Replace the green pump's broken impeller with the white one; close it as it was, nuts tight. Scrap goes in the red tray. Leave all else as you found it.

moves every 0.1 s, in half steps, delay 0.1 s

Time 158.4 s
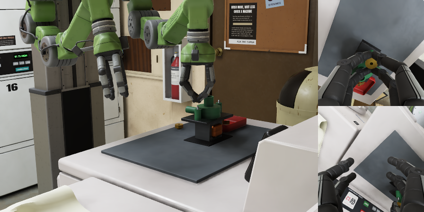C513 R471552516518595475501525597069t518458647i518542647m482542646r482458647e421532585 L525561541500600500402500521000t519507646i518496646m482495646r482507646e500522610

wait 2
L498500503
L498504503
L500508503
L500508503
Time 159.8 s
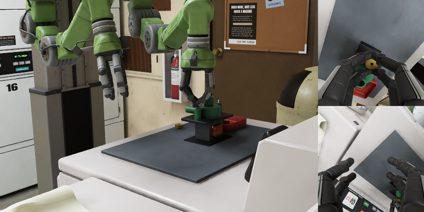C513 R471552516518595475501525597069t518458647i518542647m482542646r482458647e421532585 L525565541500600500404500528000t519504645i518498645m482498644r482504645e500526610

L498500503500538500500
L499500504500544500500r500486493
L499500504500566500500
L499500502500592500500
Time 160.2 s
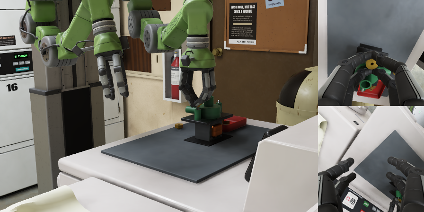C513 R471553516518595475501525597069t518458647i518542647m482542646r482458647e421532585 L524565541500600500416500554000t519505645i518498645m482499644r482505645e499525611

L499498502500606500500
L498498503500608500500m500512494
L498498503500608500500
L498498503500608500500
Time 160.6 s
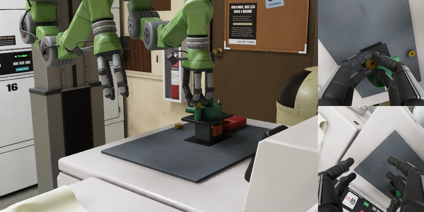C513 R471553516518595475501525597069t518458647i518542647m482542646r482458647e421532585 L525565541500600500471500596000t519505646i518498645m482498644r482505646e499523611

L499498504500608500500
L499498504500610500500
L500498503500608500500
L500498503500608500500
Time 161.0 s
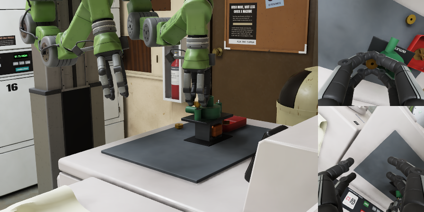C513 R471553516518595475501525597069t518458647i518542647m482542646r482458647e421532585 L524565541500600500547500588000t519505646i518498645m482498644r482505646e499520612

L500498503500608500500
L499498504500608500500
L499498504500608500500
L500498503500608500500
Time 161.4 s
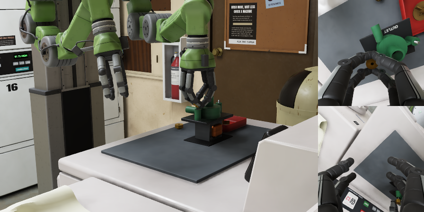C513 R471553516518595475501525597069t518458647i518542647m482542646r482458647e421532585 L524565541500600500595500530000t519505646i518498645m482498644r482505646e499517612

L499498502500608500500
L500498503500608500500
L500498503500610500500
L502498501500610500500
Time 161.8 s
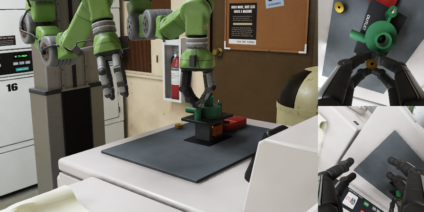C513 R471552516518595475501525597069t518458647i518542647m482542646r482458647e421532585 L524565541500600501589500454000t519505645i518498645m482498644r482505646e498513613

L500498500498608499500
L499498502497608500500
L499496502499608502500
L499498502500608500500t499491496
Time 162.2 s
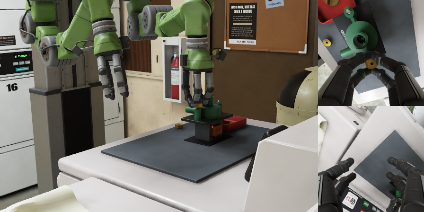C513 R471552516518595475501525597069t518458647i518542647m482542646r482458647e421532585 L524565541501600500531500405000t519504645i518498645m482498645r482504645e498510614

L499498502500610500500
L499498502500610500500
L499498502500608500500
L499498502498608499500m500513493
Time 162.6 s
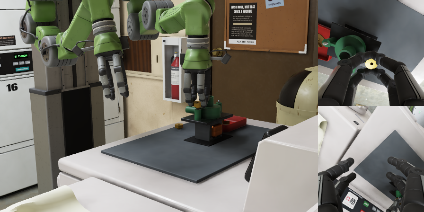C513 R471553516518595475501525597069t518458647i518542647m482542646r482458647e421532585 L525565541500600500455500411000t519504646i518498645m482498645r482504645e498506614

L499498502499608502500
L499498502499610502500
L497498500500610500500
L496498502500602500500
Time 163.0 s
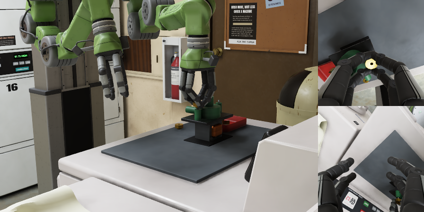C513 R471552516518595475501525597069t518458647i518542647m482542646r482458647e421532585 L525565541500600500402500478000t519504646i518498645m482498645r482504645e498503614

L498498503500564500500
L498498503500526500500
hold
hold
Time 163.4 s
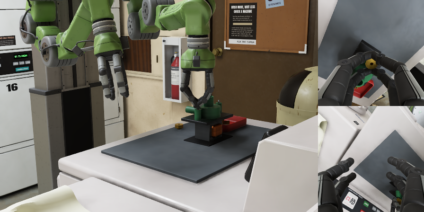C513 R471553516518595475501525597069t518458647i518542647m482542646r482458647e421532585 L525565541500600500401500517000t519504646i518498645m482498645r482504645e498503614

L498496503e501506498
Re502500497 L498494503t499496497i500509495m500507496r500492495e502510497
L499486502t499504499i500497499m500496500r500502499e502506497
L500480503500496500500t499510501i500488501m500488502r500509501
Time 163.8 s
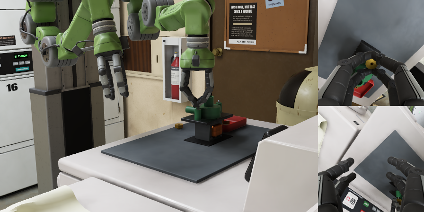C513 R471553516518595475501525597069t518458647i518542647m482542646r482458647e421532585 L524565541500600500401500517000t519504646i518498645m482498644r482504645e498504614

L500484503500472500500t499510502i500486502m500487503r500511502
L499490504500444500500t499509502i500486502m500487503r500511502
L499496504500414500500t500503500i500491501m500491501r500506501
L499498504500396500500i500494501r500501501
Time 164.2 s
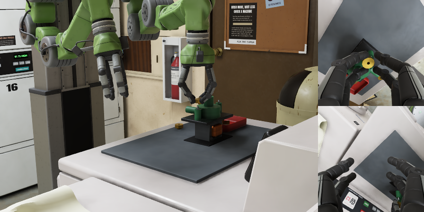C513 R471553516518595475501525597069t518458647i518542647m482542646r482458647e421532585 L524562541500600500400500498012t518514647i518486646m482486647r482514646e498504614

L500498503498388499500t500499500m500497500r500499500
L500498503498386499500t500499500i500499500m500499500
L499500504500384500500i500501500m500501500
L500498503500386500500i500502500m500502500
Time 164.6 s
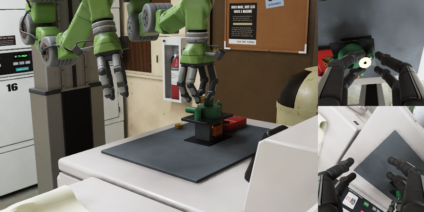C513 R471553516518595475501525597069t518458647i518542647m482542646r482458647e421532585 L524562541500600500430500428018t518515647i518481647m482481647r482515647e498509614

L500498503500386500500i500503500m500503500
L499498502500386500500i500503500m500504500
L499498504500386500500i500503500
L499498504500384500500i500503500m500503500
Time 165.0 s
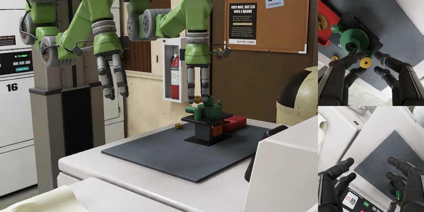C513 R471553516518595475501525597069t518458647i518542647m482542646r482458647e421532585 L524562541500600500505500400015t518514646i518483647m482483647r482515647e499514613

L499498504500384500500
L500498503500384500500i500502499m500502499
L499500502500386500500
L499500502500386500500
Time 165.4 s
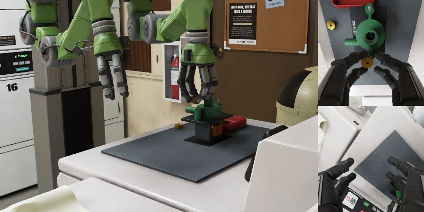C513 R471552516518595475501525597069t518458647i518542647m482542646r482458647e421532585 L524562541500600500578500437013t518514646i518486647m482486647r482515647e499518612

L500498503500386500500
L499498504500386500500
L499498504500386500500
L499498504500386500500i500499500e502502497
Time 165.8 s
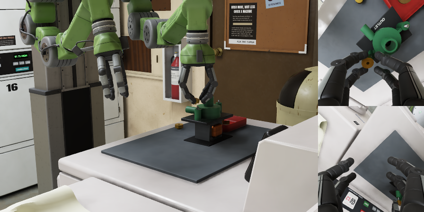C513 R471553516518595475501525597069t518458647i518542647m482542646r482458647e421532585 L524562541500600500599500514012t518514646i518487646m482487646r482515647e499522611

L500498503500384500500
L500498503500384500500m500499500e504498495
L499498504500386500500e504500498
L499496504500386500500e503496500
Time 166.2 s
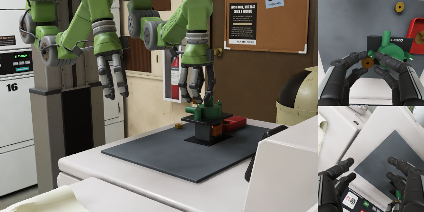C513 R471553516518595475501525597069t518458647i518542647m482542646r482458647e421532585 L524562541500600501557499582013t518514646i518486646m482486646r482515647e499523610

L499498504500386500500e503500500
L500498503498386499500e503500500
L500498503498386499500e503500500
L500498503500384500500i500500501
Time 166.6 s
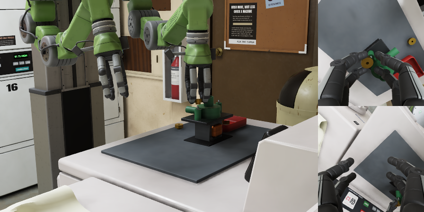C513 R471553516518595475501525597069t518458647i518542647m482542646r482458647e421532585 L524562541500600501479499598013t518514646i518486646m482485646r482515647e499523610

L499502504499384502500
L499508504498388499500
L499514504500408500500
L499516502500430500500
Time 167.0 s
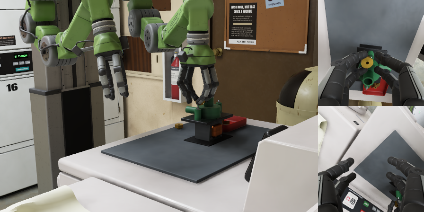C513 R471553516518595475501525597069t518458647i518542647m482542646r482458647e421532585 L524563541500600500414500551013t518514646i518485647m482485646r482515647e500526610

L499510504500460500500i500500499
hold
L499500504m500501500
hold
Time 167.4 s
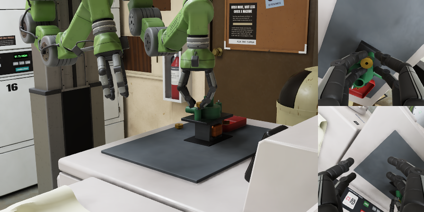C513 R471553516518595475501525597069t518458647i518542647m482542646r482458647e421532585 L525565541500600500402500520013t518514646i518485647m482485647r482515647e500528610

hold
hold
Lt500497500i500503500m500504500r500496500
L496500505500502500500t500495500i500505500m500505500r500495500
L496500505500504500500m500506500r500495500
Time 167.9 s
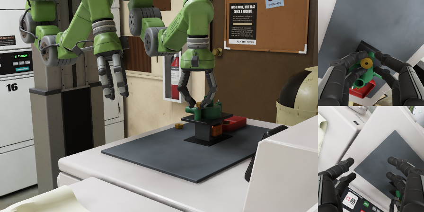C513 R471553516518595475501525597069t518458647i518542647m482542646r482458647e421532585 L525565541500600500402500521013t518514646i518485647m482485647r482514647e500528610

L496500505500506500500t500495501i500506500m500506500r500495500
L496500505500508500500t500495500i500507499m500507499r500495500
L495500506500512500500t500495500i500507499m500508499r500495500
L494502505499518502500i500508499m500508499r500496500
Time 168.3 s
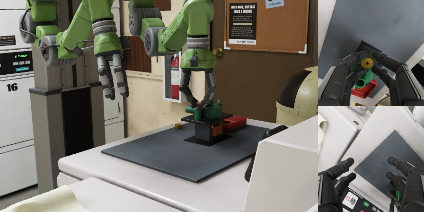C513 R471553516518595475501525597069t518458647i518542647m482542646r482458647e421532585 L525565541500600500403500525004t518507647i518487648m482488648r482508647e500528610

L494502505499526502500t500499500i500506499m500505499r500499500
L495500504500548500500t500496498i500511496m500510496r500494497
L495500504500570500500t500492496i500517492m500515492r500488494
L494502505502590501500t500489494i500522489m500520489r500483491
